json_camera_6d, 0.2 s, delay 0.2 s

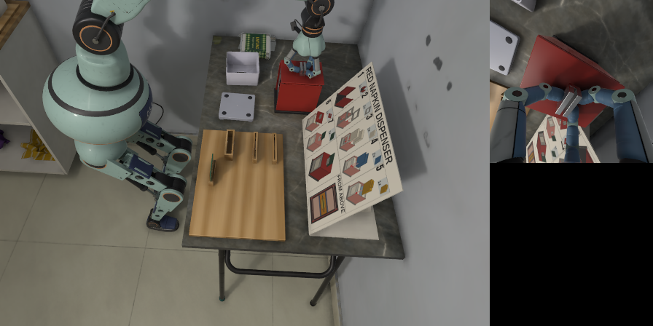R 191 -294 1142, -1 57 82, 100 4 -1, 18, tips 0 -20 132, 12 10 131, -12 10 131. Base. Camera 901, 4 -57 -82
{"arm": {"position": [0.191, -0.294, 1.142], "rotation": [0.039, -0.823, 0.566, 0.999, 0.039, -0.012], "gripper": 0.018, "thumb": [0.000, -0.020, 0.132], "index": [0.012, 0.010, 0.131], "middle": [-0.012, 0.010, 0.131]}, "base": [0.000, 0.000, 0.000]}

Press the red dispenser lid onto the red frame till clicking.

{"arm": {"position": [0.190, -0.293, 1.144], "rotation": [0.039, -0.823, 0.566, 0.999, 0.039, -0.012], "gripper": 0.003, "thumb": [0.000, -0.013, 0.128], "index": [0.008, 0.004, 0.127], "middle": [-0.009, 0.004, 0.127]}, "base": [0.000, 0.000, 0.000]}
